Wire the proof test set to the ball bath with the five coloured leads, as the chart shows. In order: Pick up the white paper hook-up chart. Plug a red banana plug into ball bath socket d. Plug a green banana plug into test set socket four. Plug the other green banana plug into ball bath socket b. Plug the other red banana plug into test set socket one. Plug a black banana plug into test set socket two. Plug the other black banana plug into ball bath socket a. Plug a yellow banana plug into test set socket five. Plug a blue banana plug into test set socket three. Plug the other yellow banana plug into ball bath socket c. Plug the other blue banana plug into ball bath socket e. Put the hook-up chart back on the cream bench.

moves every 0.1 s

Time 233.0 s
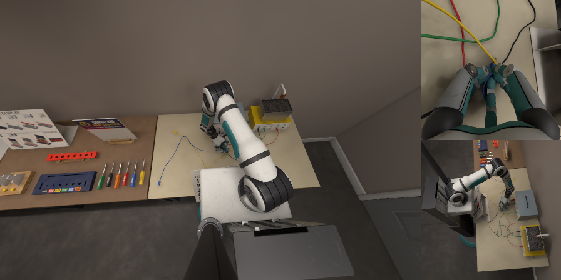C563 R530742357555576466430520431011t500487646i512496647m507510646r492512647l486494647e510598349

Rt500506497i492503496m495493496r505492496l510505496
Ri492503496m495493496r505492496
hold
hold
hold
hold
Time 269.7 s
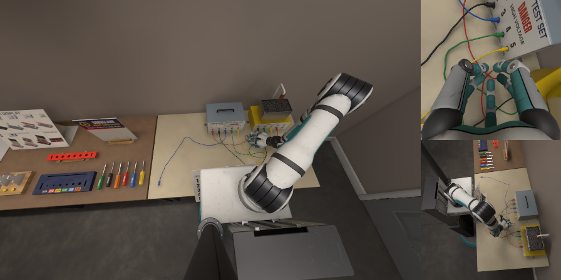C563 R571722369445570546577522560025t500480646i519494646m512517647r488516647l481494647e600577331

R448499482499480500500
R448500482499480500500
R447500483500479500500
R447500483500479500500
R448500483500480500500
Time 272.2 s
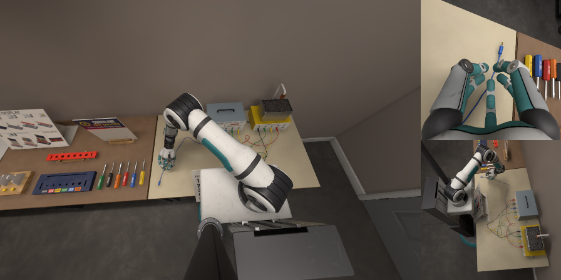C563 R429727319478574436418521553025t500480646i519494646m512517647r488516647l481494647e482592326

R468508483500484501500
R477508486500487501500
R485508488500490501500
R491507490500492500500
R496506494501494500500
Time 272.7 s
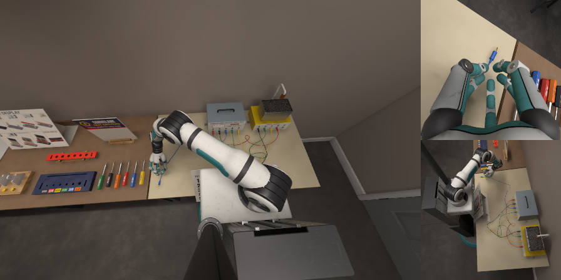C563 R417733311495574433407521530025t500480646i519494646m512517647r488516647l481494647e474606319

R498503496
R500501498500499501500
hold
hold
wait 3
R503499499
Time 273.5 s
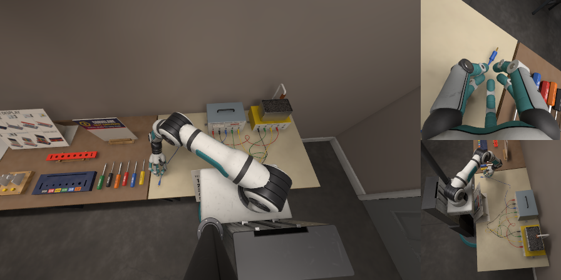C563 R417734311496574433406520529025t500480646i519494646m512517647r488516647l481494647e474607318

hold
hold
hold
R501502489
R501506478500501500500
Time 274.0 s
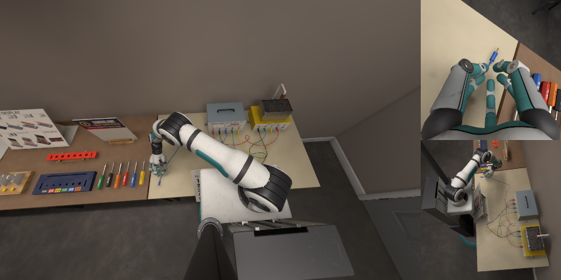C563 R417734309496574433406520529025t500480646i519494646m512517647r488516647l481494647e473607317

R500510474
R500512476500501500500
R501511482
R501509490
R501507495
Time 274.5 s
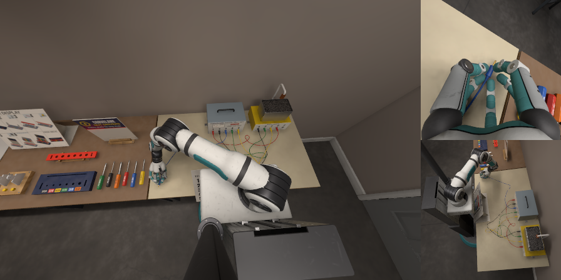C563 R417740299495574433407521530025t500480646i519494646m512517647r488516647l481494647e471609313

R501504497
R501501498
Rr499501500
Rl498501500
Rr498502501
Rl497501501
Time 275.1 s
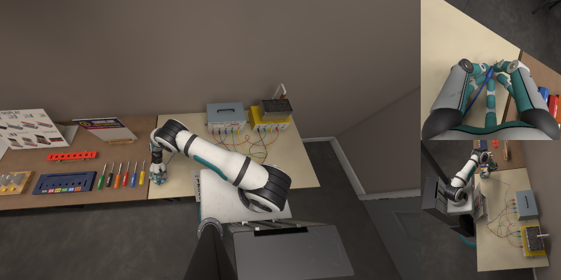C563 R417742298495574433407521530024t500480646i519494646m512517647r489515646l482493646e470610313

R502500499
Rt500501500i499500500m499498500r499501501l499501501
Rt500505500i495502500m497495500r501497501l503502501
Rt500508500i492503500l503502501
Rt500504500i495502500m497495499r502496500l504502500
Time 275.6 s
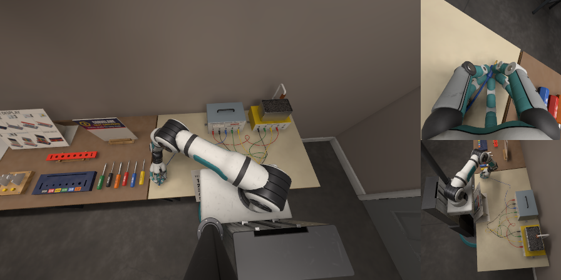C563 R417742298495574433407521530015t500485646i514495647m509513647r491514647l485494647e470610313

Rt500505500i495502500m496495500r499500500l504502500
Ri497501500l505502500
Rt500503499i496501498m498497498r502495498l504502498
Rt500503497i493502495m497495495r504492496l506503495
Rt500501498i497501497m499498497r502495498l503502497
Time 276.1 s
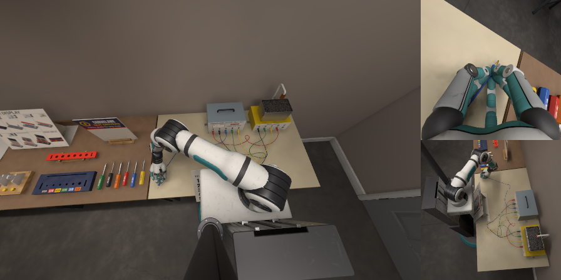C563 R417742298495574433407521530008t500489645i510497645m506509645r493512646l488495646e470610313

Rt500505498i492503496m496494497r505492496l507504496
hold
hold
hold
hold
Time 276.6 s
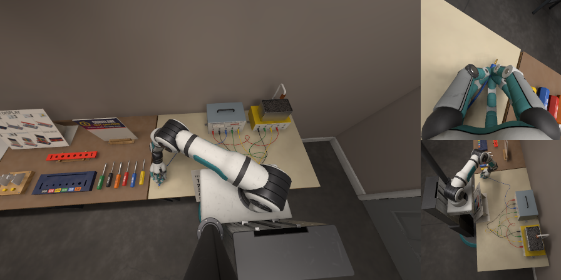C563 R417742298495574433407521530006t500490646i509497646m504508646r495511646l489495646e470610313

Rr502493497
hold
hold
R501497499
R501493499i493502496l507503496
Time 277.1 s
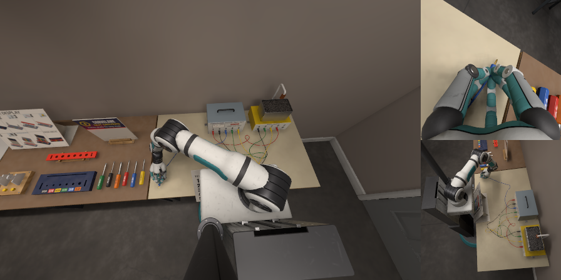C563 R417742298495574433407521530006t500490646i510497646m505508646r493511646l489495646e470610313

R501487499
R500482499
R501480499
R501479499t500499500i499500500m500499500r500498499l500501500
R501484499t500502499i496501498m498497498r502496498l503502498
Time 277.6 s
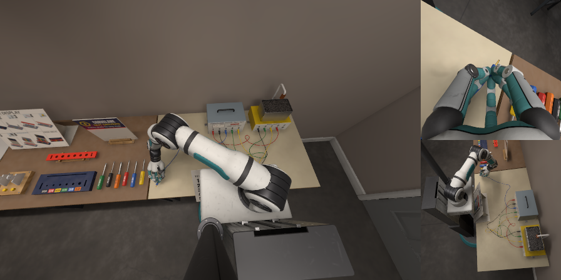C563 R417733298495574433407520530007t500489646i510497646m505508646r493511646l489496646e471601312

R501490499m498497498
R501495499
hold
hold
R502496500501506500500i496502498
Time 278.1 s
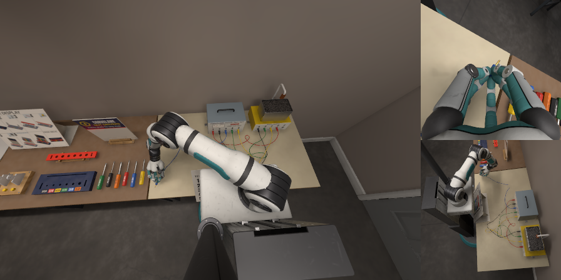C563 R417730298494574433407521531007t500489646i510496646m505508646r493511647l488496646e471599312

R504494501501512500500
R509492504500518500500i497502498
R514491507500523500500t500502499m497497498
R522490510500527500500
R529490514500530500500
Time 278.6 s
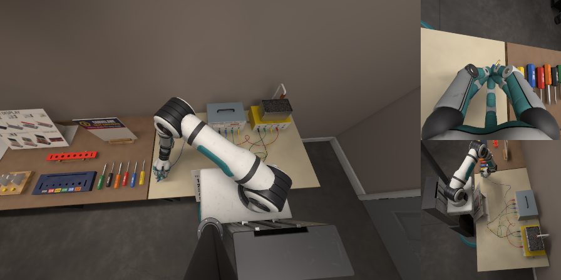C563 R424726302468574442428521566007t500489646i510497646m505508646r493511647l488496646e477587316

R535491517500530499500
R540492518500529499500
R542493518500528499500
R544493519500527499500
R546494519500526500500
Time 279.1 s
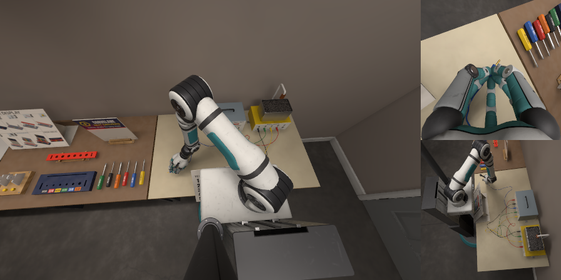C563 R445722314443575466474522594007t500489646i510497646m505508646r493511647l488496646e490575325

R548494519500526500500
R549495519500524499500
R550495519500523499500
R551496519500523500500
R552496519500522500500
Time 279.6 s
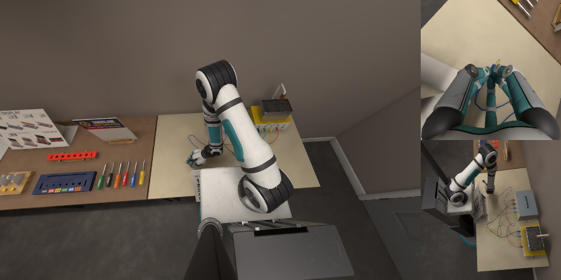C563 R473720326434575495518523596007t500489646i510497646m505508646r493511647l488496646e507571337

R553496518500521500500
R554496518500520500500
R555497518500519499500
R555497518500519499500i497501498
R555497517500518500500
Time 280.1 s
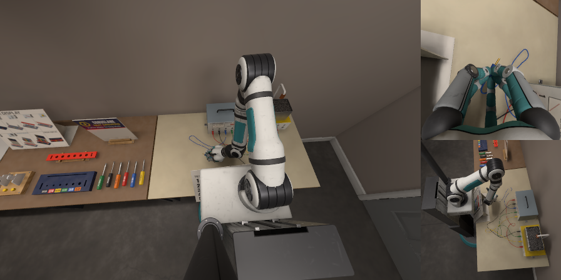C563 R502718337437576519552523582007t500489646i510497646m505508646r493511647l488496646e536572347

R555498517500517500500m496497498
R556499518500517499500
R557499517500517499500i498502498
R557499517500516500500m497497498
R557499517500516500500
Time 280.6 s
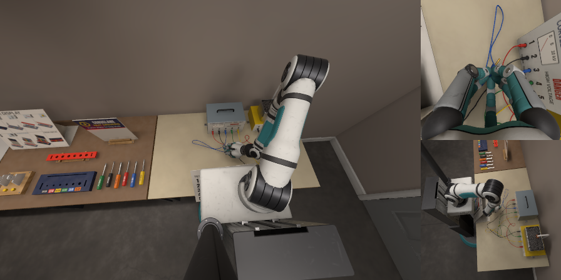C563 R533718348446575537575523562007t500489646i511497646m505508646r492511647l488496646e571571344

R557499517500515499500
R557500516500514499500
R557501516500514499500
R558501516500514499500r502496497
R558501516501513499500
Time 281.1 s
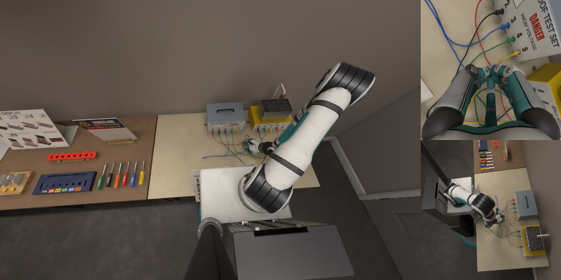C563 R566718358459576550589523539007t500489646i511497646m504508646r492511647l488496646e593569331

R557502516500513499500
R557504516500512499500
R558504516500512499500
R558504516500512499500
R557505516501511499500
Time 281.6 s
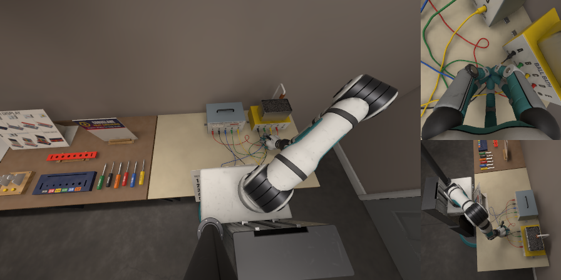C563 R598721368472576559596522518007t500489646i511497646m504508646r491511646l489496646e605572323

R557507516501510499500
R557507516500510499500
R557508517500510499500r504496498
R555510519500509499500
R551511519500508499500
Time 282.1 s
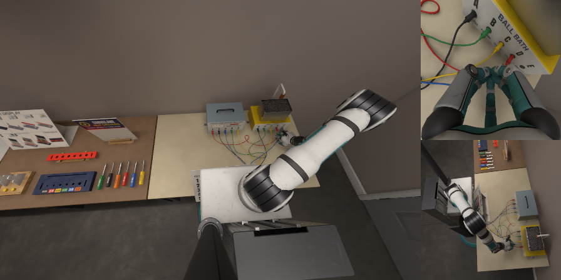C563 R630727378483576563598521501007t500489646i511497646m504508646r491511647l489496646e613582319

R545511518501507499500
R536510518501505499500
R527510517500504499500i497501498
R517508516
R509505513500502499500
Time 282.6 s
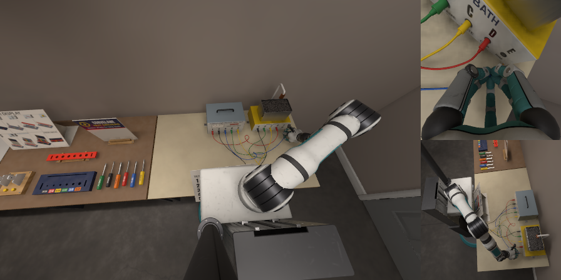C563 R646733388488576564598521494007t500489646i511497645m504508646r491511647l489496646e616593321

R503502509
R500500505
hold
hold
hold
Rm499497498
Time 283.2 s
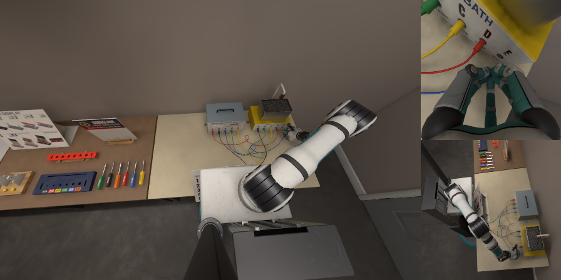C563 R647733390489576564598520493007t500489646i511497645m504508646r491511647l489496646e616595322

hold
R497499499
hold
hold
hold
hold
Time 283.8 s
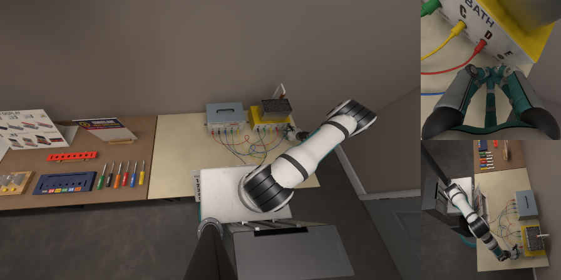C563 R646733390489576564598520493007t500489646i511497645m504508646r491511647l489496646e616595322

Rm498497498
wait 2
R499498495
R500498490
R501498485
R501499481501501500500
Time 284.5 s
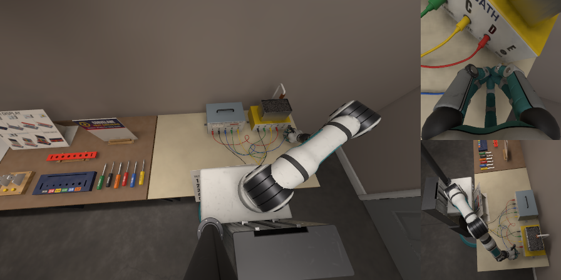C563 R646733386489576564598520493006t500489646i511497645m504508646r491511647l489496646e617594320

R501500477501502500500
R502502475501502500500
R502505477501502500500
R501508481501502500500
R500510487501502500500
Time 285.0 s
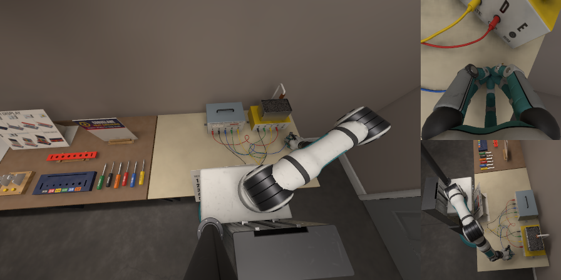C563 R648736375491574566597521489006t500489646i511497645m504508646r491511647l489496646e621594314

R500511492
R500510495500501499500
R500507497
hold
R499501499
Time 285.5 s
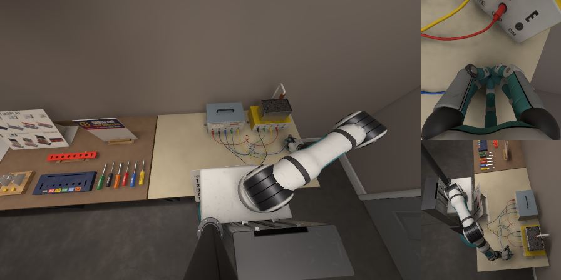C563 R648740373493574567597520488007t500489646i511497645m504508646r491511647l489496646e622598314

hold
Rt500503498i495502497m497496497r505494496l505502497
Rt500504498i493502497m497494497r506493496l506503497
Rt500504498
Rm497495497r506493495
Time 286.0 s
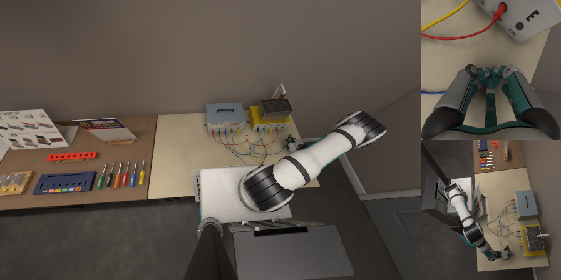C563 R648741373493574566597520488005t500490646i510497646m503507646r492511647l490496646e622598314

hold
Rt500500499i497501498m500498498r503496496l502501498
R499499500500501501500t500493500i505498500m506506500r498503498l494499500
Rt500486501i513496501m511512501r494509500l487497501
Rt500487501i513496501m511513501r494509500l487496501
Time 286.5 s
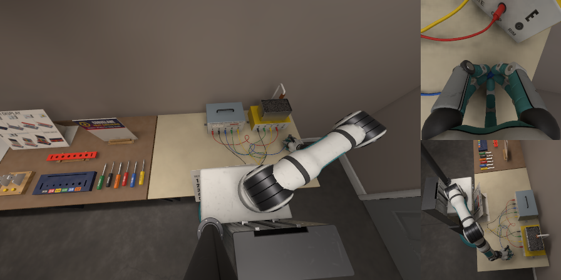C563 R648741373493574566597521487016t500483646i515495646m508511645r490513645l485495645e622599314

R499496499t500491501
R499492498m503505501r498504501
R499489496500501500500
R499488494500503500500
R500488490500506500500
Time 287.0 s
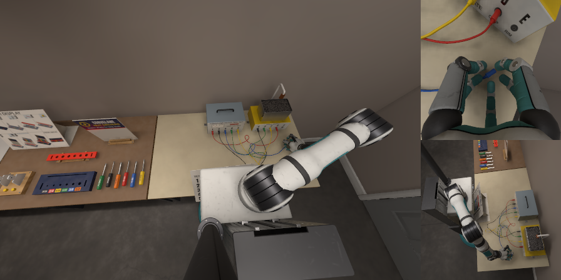C563 R648737372494574567597521485036t500474647i524492647m515521647r485521647l476492646e621594313

R500490486500509500500
R501493483501510500500
R501496481500511500500
R501498483500510500500
R499500487500508500500
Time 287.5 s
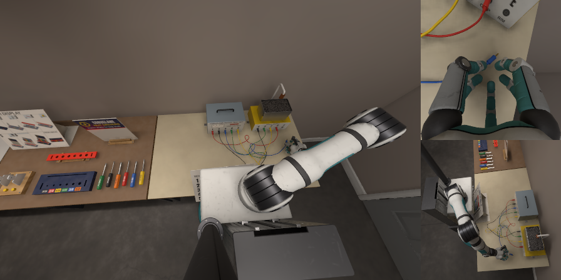C563 R649734363506574567592521468036t500474647i524492647m515521647r485521647l475492646e622589309

R499501492500505500500
hold
R499499499500501500500
R499499499
hold
hold
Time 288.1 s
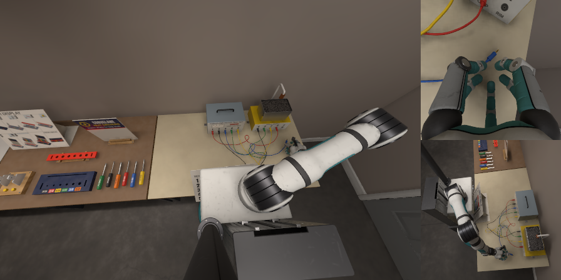C563 R649734361510574566590521463036t500474647i524492647m515521647r485521647l475492646e622589309

R498502510500507499500t500502500i499500500m499499500r501498500
R496506520500514499500t500505500i495501500m497496500r503496500l504501500
R494510524500516499500
R496512521500515499500l504502501
R498511515500511500500t500503499i496502498m498496498r503496498l503502499
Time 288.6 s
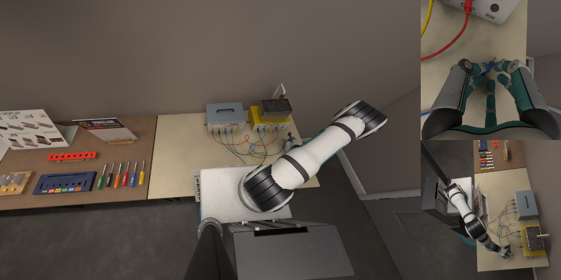C563 R649739370524574562580521444027t500479647i520493647m512518647r488517647l479493647e617592319

R498509508500507500500t500501500i500501500m500499500r500499500l502501500
R499506503
R500503501t500499500
R500501500
R499501500l498500501
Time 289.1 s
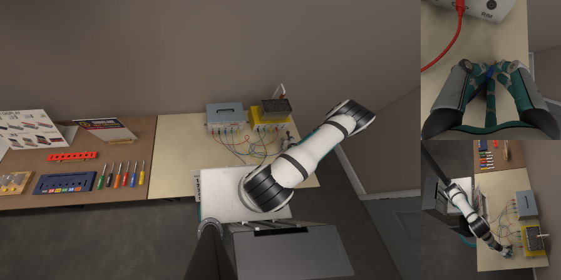C563 R649742373528574561577521439024t500479646i520494647m512517647r489515646l482494646e615595323

Rr498502501
Rl497500501
Rr497503501
Rl496500502
Rt500501500i498500500m499498500r499500501l498500501
Rt500505500i495501500m497496500r501497501l503501501
Rt500508500m497496500r504494501
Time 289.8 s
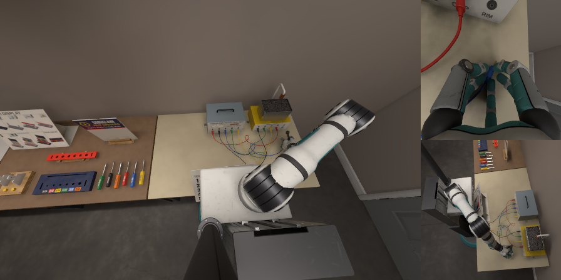C563 R649742373528574561577521439022t500481646i518494647m511515647r490515646l483494646e615595323

Rt500505500i495502500m496495500r502497501l503502501
Rt500505500i495502500m496495500r498501500l498501500
Rt500502500m498497499r499499499l500501500
Rt500503498i496501497m497496497r503494497l504503497
Rt500504497i494502495m497495495r505491496l508504496
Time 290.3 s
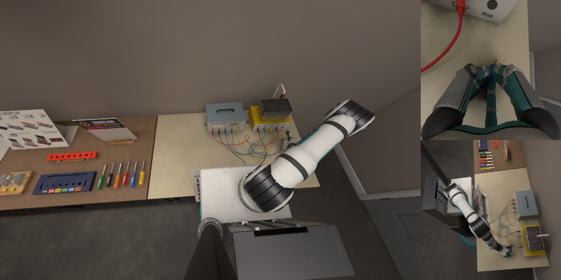C563 R649742373528574561577521439010t500488646i512496647m507510646r492513646l486494646e615596323

Rm497496496
R500499499t500503498i495502497m497496497r504492496l507504497
Rt500503499
hold
hold
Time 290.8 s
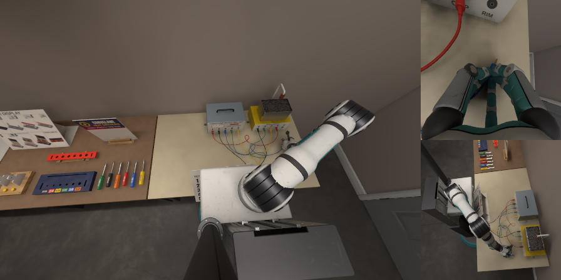C563 R649742373528574561577521439006t500490645i511497645m507508645r494511646l489494646e615596323

hold
hold
hold
hold
hold
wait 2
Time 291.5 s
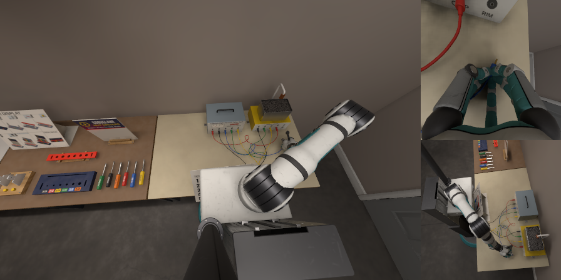C563 R649742373528574561577521439006t500490645i511497645m507509645r495511646l489494646e615596323

R499498499
R499496499
R499493499
R499488499
R499483499
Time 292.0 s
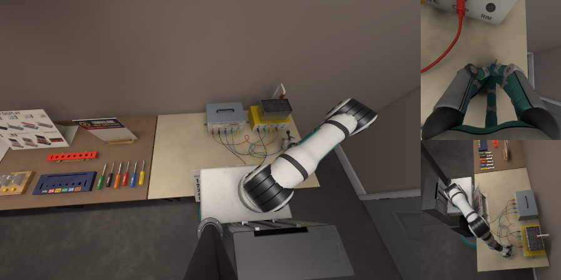C563 R649740373528574561577521439006t500490645i511497645m507509645r494511646l488494646e615593322

R499479500
R499479499
R499484499
R500490499
R500495499
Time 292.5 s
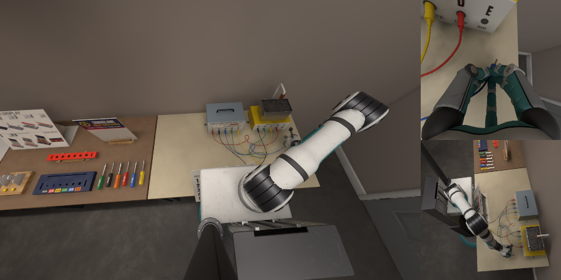C563 R649731373528574561577521439006t500490645i511497645m507509645r494511646l488494646e613585321

hold
R499499499
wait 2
R499495503501496499500
R498491507501492499500
R498494511502487499500
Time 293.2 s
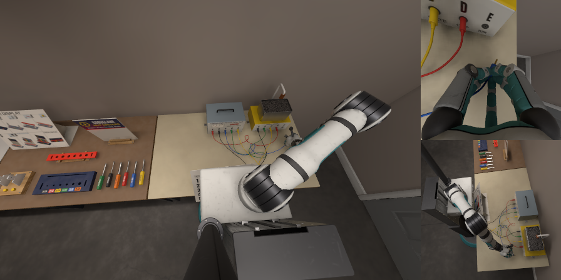C563 R648729374525574563580520444006t500490645i511497645m507509645r494511646l488494646e613584320

R498499516503483500500
R498504519503481500500
R497506520504481499500
R497508518503483500500
R498508516502486500500
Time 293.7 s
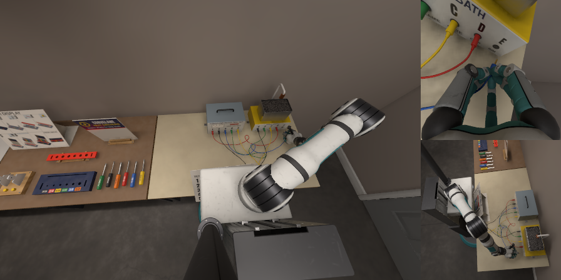C563 R647732385503570572594522475006t500490645i511497645m507509645r494511646l488494646e616592320

R498507513502491500500
R498504510502494500500
R498501507
R499500504500499500500
hold
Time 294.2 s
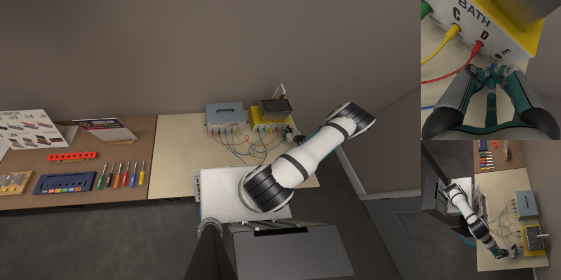C563 R646734390495568573596522485006t500490645i511497645m507509645r494511646l488494646e617597321

hold
hold
R499498500501499500500
R499497502
R499497502500499500500
R498498502
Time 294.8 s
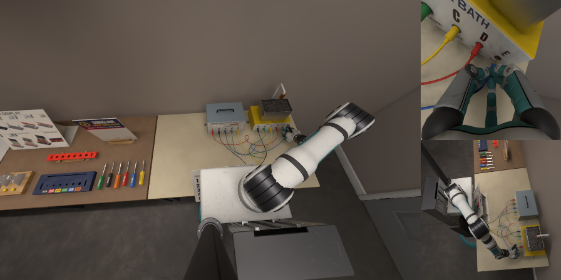C563 R646734391494568573596523487006t500490645i511497645m507509645r494511646l488494646e617598322

R498498502
R499499501
R500500501
R500501501
R499500502
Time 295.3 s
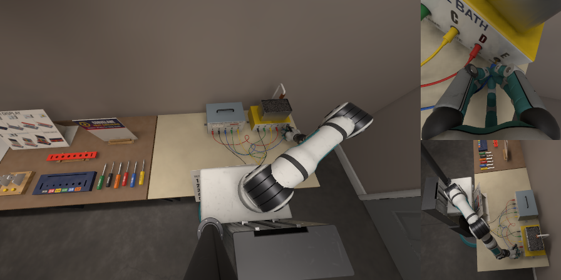C563 R646734393494568573597523487006t500490645i511497645m507509645r494511646l488494646e616598322

R498498502
hold
hold
hold
R500499501
